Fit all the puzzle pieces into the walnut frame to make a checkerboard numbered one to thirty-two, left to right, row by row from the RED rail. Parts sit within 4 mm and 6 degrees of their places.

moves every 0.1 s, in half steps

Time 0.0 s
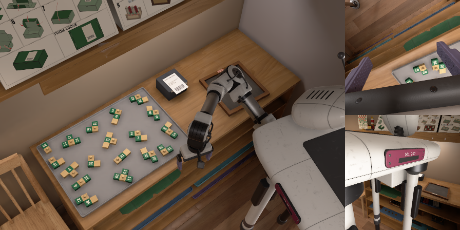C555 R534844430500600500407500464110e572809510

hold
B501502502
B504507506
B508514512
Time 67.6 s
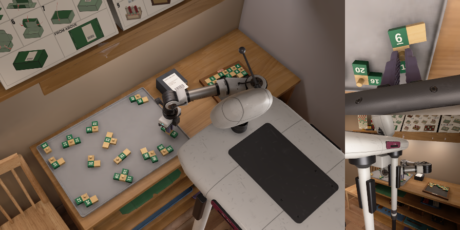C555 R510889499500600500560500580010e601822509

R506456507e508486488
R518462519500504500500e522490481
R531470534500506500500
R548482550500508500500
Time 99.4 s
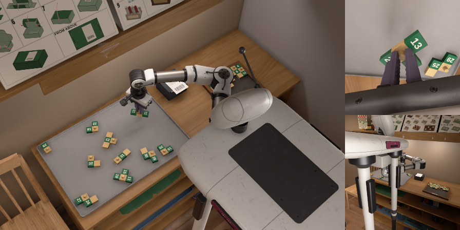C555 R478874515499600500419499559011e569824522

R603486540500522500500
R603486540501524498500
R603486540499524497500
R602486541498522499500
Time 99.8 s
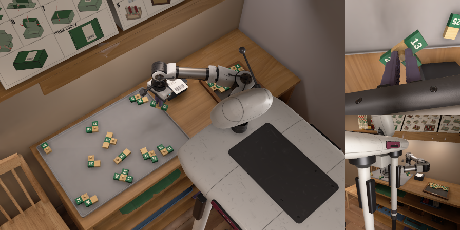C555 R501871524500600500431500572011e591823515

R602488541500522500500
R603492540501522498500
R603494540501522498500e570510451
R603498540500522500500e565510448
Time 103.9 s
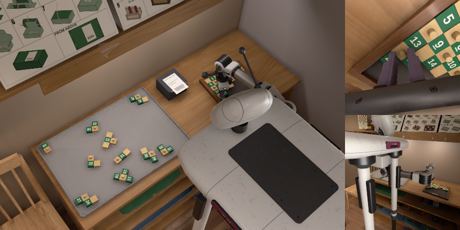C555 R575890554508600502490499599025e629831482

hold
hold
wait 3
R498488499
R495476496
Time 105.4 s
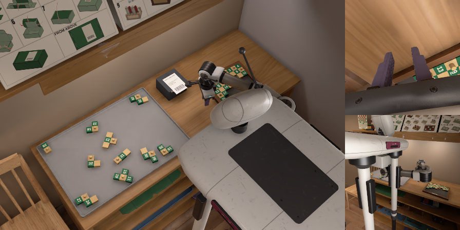C555 R552882534505600503476498597031e627827485

R414500433497486503500
R413500435497486501500
R413500435499486502500
R413500435498488504500
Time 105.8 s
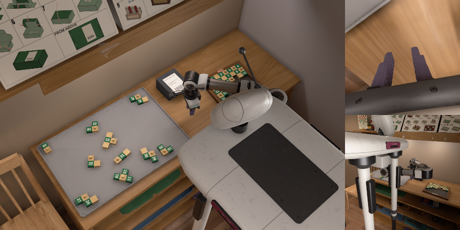C555 R535882521504600503467499594031e619825495

R413500435497488503500
R413500435497486503500
R417500430498486504500
R424500424498486504500
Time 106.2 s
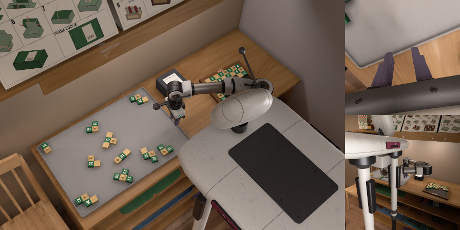C555 R514882504502600502457499590031e604823507

R434502422498486504500e425500545
R443504426499488502500e427502542
R455508438497490501500
R467512450497490501500
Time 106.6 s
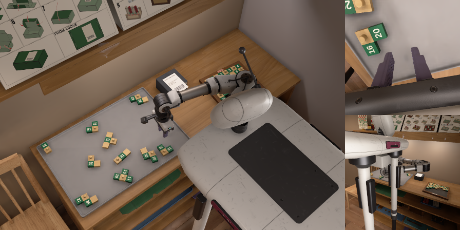C555 R502883488501600501448500586031e588823516

R480512467
R489512480499496502500
hold
R499502497
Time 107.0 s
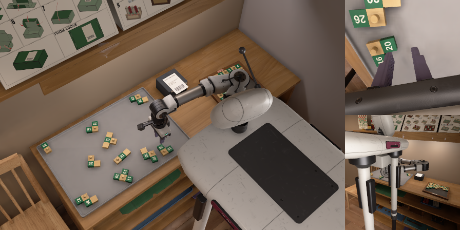C555 R499885483500600500445500584031e583823518

R500500500
hold
B499500500
B491502500
B478506500
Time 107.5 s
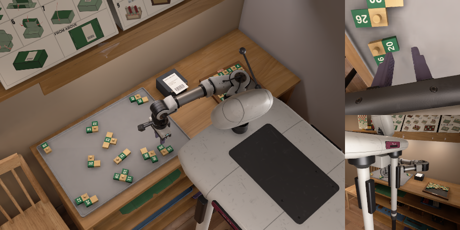C555 R500886481500600500445500584031e584823517

B468509500
B469508500
B481505500
hold
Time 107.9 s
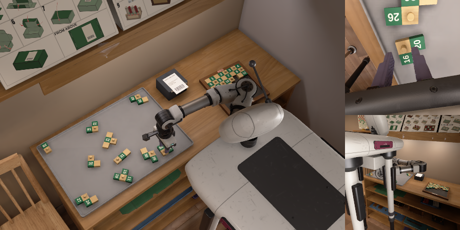C555 R505885470500600501445499584031e589823505

hold
hold
hold
hold
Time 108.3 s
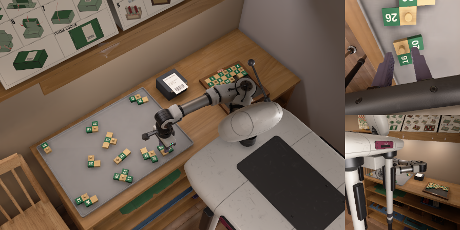C555 R504885471500600500445500584031e589823506

hold
R503514499
R505528498
R503530499
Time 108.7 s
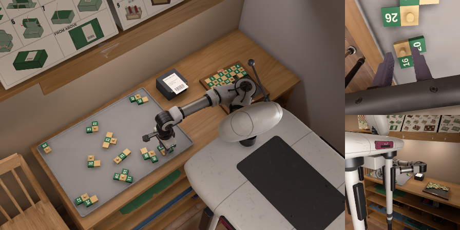C555 R505889471500600500445500584031e589825506

R500526500
R501516498
hold
R500500500
R500500500500500500469
hold
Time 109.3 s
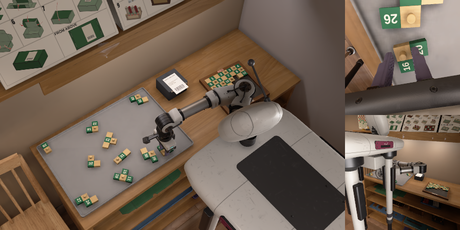C555 R505892471500600500445500584031e589826506

R500500500
hold
hold
hold
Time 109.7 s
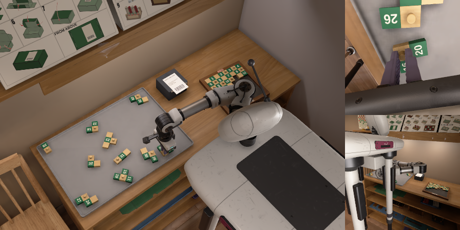C555 R505892471500600500445500584010e589826506

hold
hold
R500486500
R500470500
R501460503500502500500
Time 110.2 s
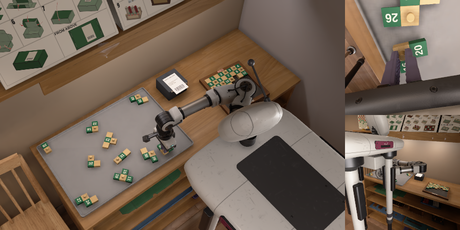C555 R505888471500600500445500584010e589825506

R505458509500506500500
R515462526500520500500
R525472542498536499500
R539484559498550499500
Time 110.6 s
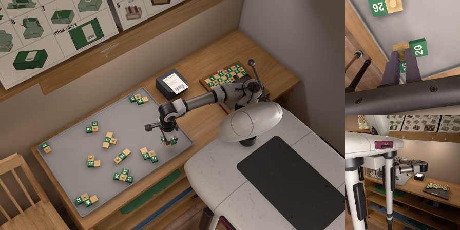C555 R509880478500600499463500593010e595821503

R552492574500558500500
R567496580502562501500
R577498578501562498500
R580500575501562498500
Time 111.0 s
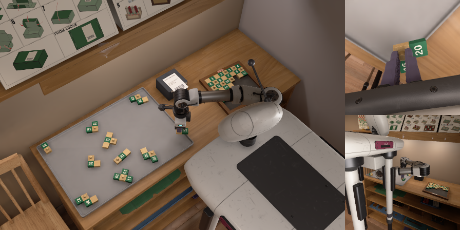C555 R524880495500600499508501600010e613821492

R580500575501562498500
R582500576501560498500
R582500576500560500500e546506451
R580500575500562500500e539504456
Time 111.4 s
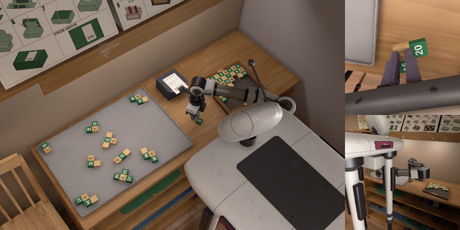C555 R541880512499600499552501585010e626821480

R579500577501562498500e529498465
R579500577501560498500e521498472
R579500577503560499500
R581500578503562499500
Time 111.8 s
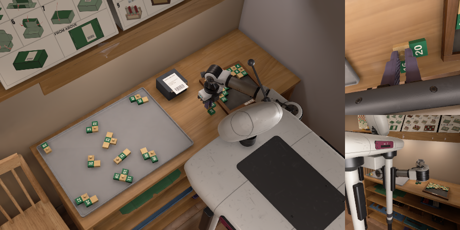C555 R559880529500600500585500552010e631821473

R581500578501562498500
R579500577500560500500
R578500579500560500500
R578500579501562498500
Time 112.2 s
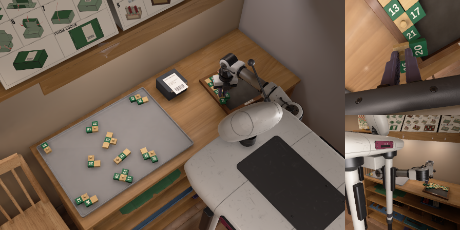C555 R576880546499600499600501508010e631820473

R577500578501562498500
R576500580503562499500
R578500581503560499500
R578500581501560498500
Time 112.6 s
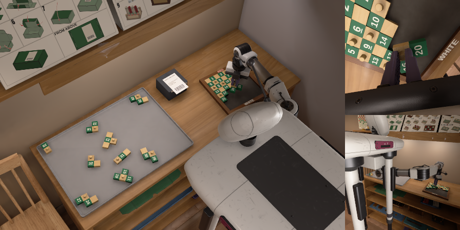C555 R593879564499600500593501463010e628821477

R576502580501562498500
R571502576501562498500
R566504569501560498500
R553508557501552498500
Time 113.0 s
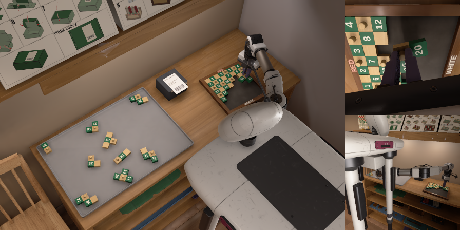C555 R607880578499600499570500429010e619823487

R539512544501542498500
R524514530501528498500
R512514518501516498500
R505510509
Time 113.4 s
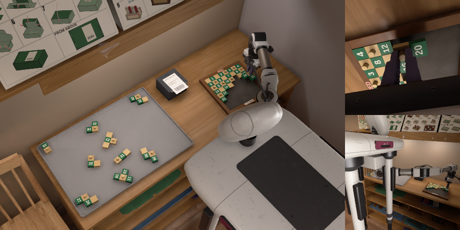C555 R614883585500600500551500414010e612826494

hold
R498500499502500501500
hold
hold
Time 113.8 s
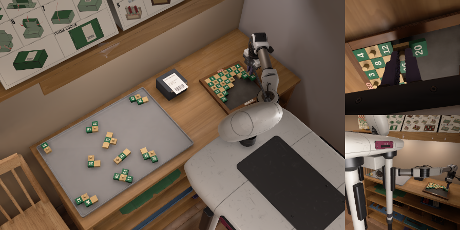C555 R614883585500600501551501414010e613826493

R496512505500500500500
R495522506
R496524505
R499520502
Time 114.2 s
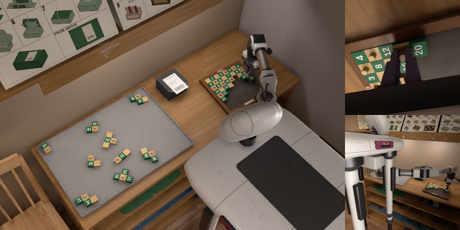C555 R613887586500600500551500414010e612828494

R499518502
R501516503
R501516503
R501514503
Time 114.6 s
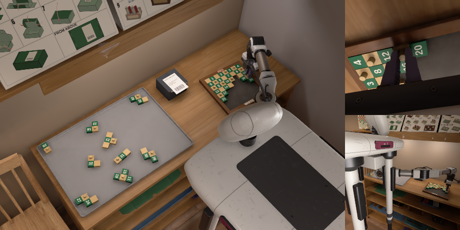C555 R613891586500600501551500414010e611830495

hold
hold
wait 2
R501502503500502500520
hold
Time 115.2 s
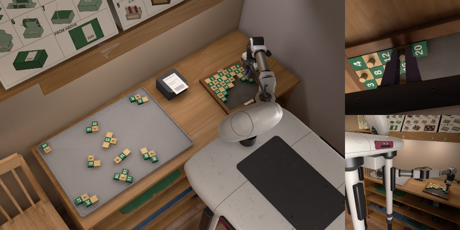C555 R613891586500600500550500413013e611831495

hold
hold
hold
hold
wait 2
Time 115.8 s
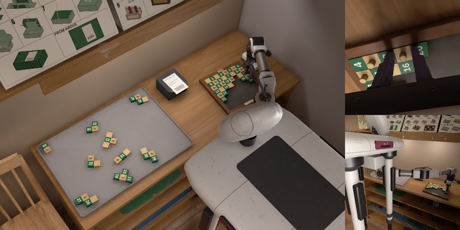C555 R613892586500600501550500413030e611831495

R498484499
R495470498
R481464494500498500500
R465466491
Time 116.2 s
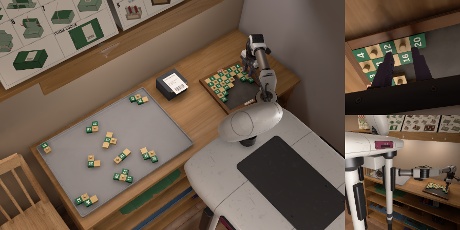C555 R610885586500600501551501414030e611828494

R440470486500498500500
R421474480500498500500
R407478478500498500500
R399480476
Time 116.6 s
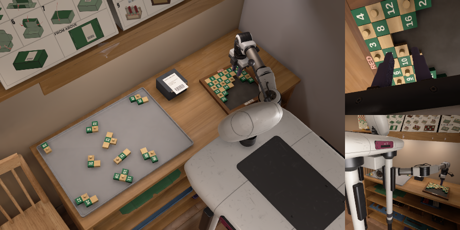C555 R593880581500600501552501414030e614823492

R397482476500498500500
R398484474
R398484474497498501500e481492509
R397484476497496501500
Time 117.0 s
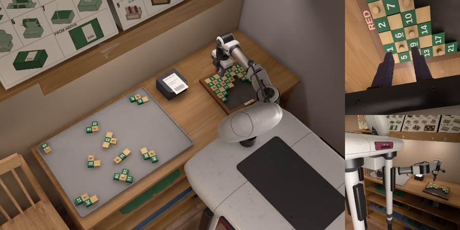C555 R570877575501600501553500415030e611819493

R397486476
R399486476
R400488475499498502500
R397490476
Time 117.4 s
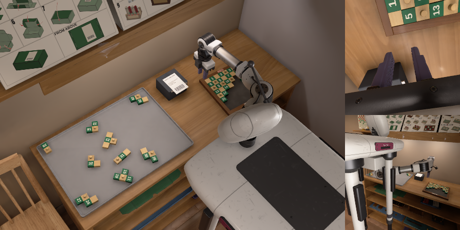C555 R551874570500600500554500416030e604817496

R397492476500498500500
R400492475500496500500
R400492475
R397494476500498500500
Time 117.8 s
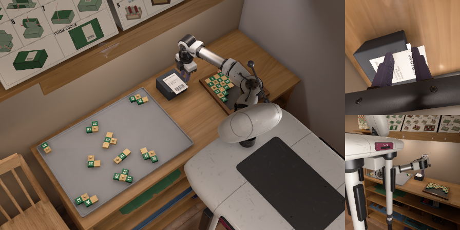C555 R529872565500600500556500417030e594814501

R397498476500498500500
R399500476
R399502476499498502500
R397504476
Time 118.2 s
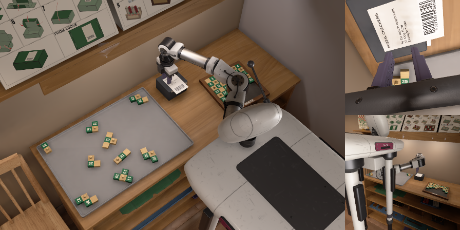C555 R503872558500600500557500418030e580814506

R397508476500498500500
R400512475500496500500
R405520477
R413528479500498500500
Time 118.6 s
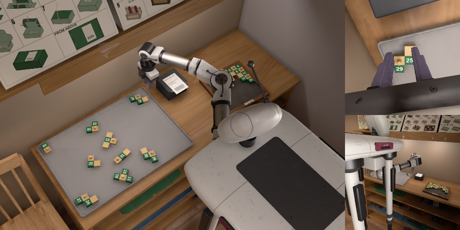C555 R482875553500600500559500419030e564816509

R429534483
R445538486502498501500
R465542491
R480538495
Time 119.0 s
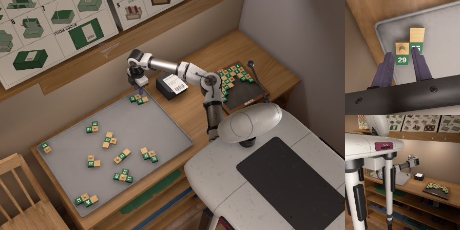C555 R472884550500600500560500420030e554820510

R492524499
hold
hold
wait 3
R501500503
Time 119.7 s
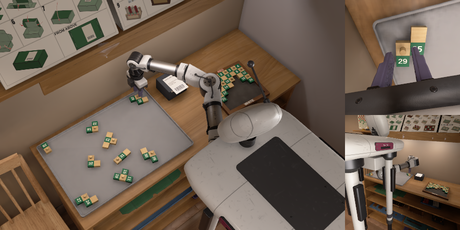C555 R471886550500600500560500420030e553822510

hold
hold
hold
R496512498
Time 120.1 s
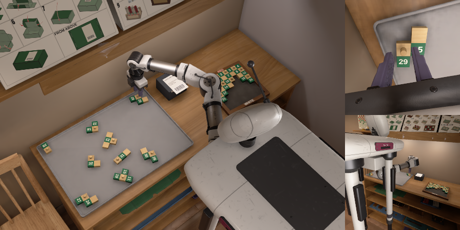C555 R471886550500600500560500420030e553822510

R493524497
R495530498
R499524497
R501514498
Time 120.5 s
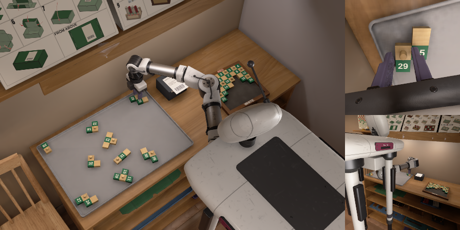C555 R470891550500600500560500420030e552824511

hold
hold
R500500500498500499470
hold
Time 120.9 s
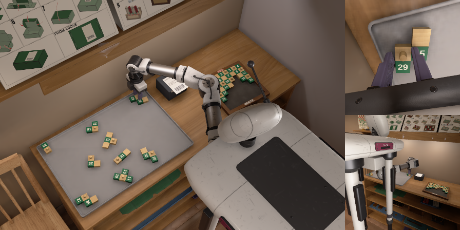C555 R470892550500600500560499420030e552825511

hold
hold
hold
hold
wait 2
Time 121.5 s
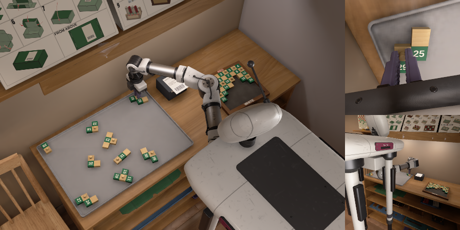C555 R470892550501600500560499420011e552825511

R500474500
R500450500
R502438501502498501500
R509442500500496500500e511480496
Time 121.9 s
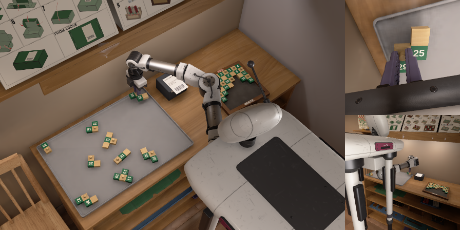C555 R470883550500600500560500420012e553820510

R525444498500486500500
R545448498500474500500
R568452495500466500500
R586460495498460499500
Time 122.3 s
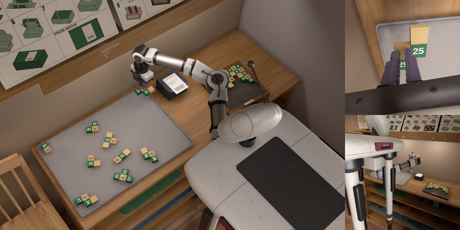C555 R480872549500600501573501431011e562815509

R597470493498458499500
R602478493497458501500
R603486491498458499500
R603492491498458499500
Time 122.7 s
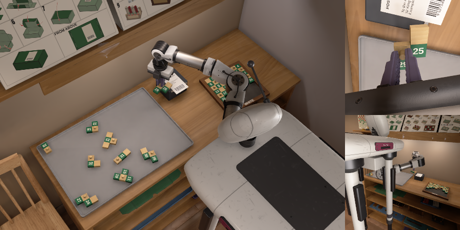C555 R499867548500600500589500454011e582813505

R604498494500458500500
R604502494500458500500
R603504491498456499500
R603508491498456499500
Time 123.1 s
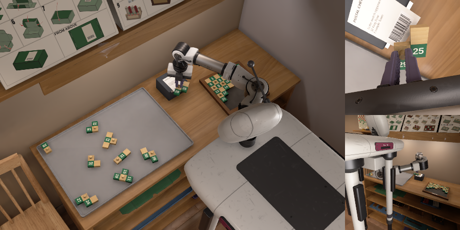C555 R524867547500600500599500489011e601814498

R604510494500458500500
R604514494500458500500
R602518493498458499500
R602520493498458499500
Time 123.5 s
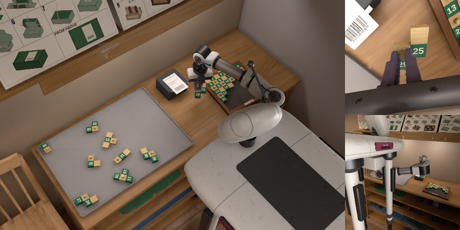C555 R544869546500600500599500517011e617818488

R604524494500458500500
R602526493500456500500
R595526492500456500500
R588526494500458500500
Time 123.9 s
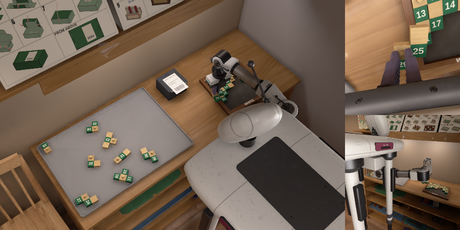C555 R569875544500600500586500551011e629824476

R572528495500464500500
R556526497500470500500
R537526497500480500500
R521524498501488498500
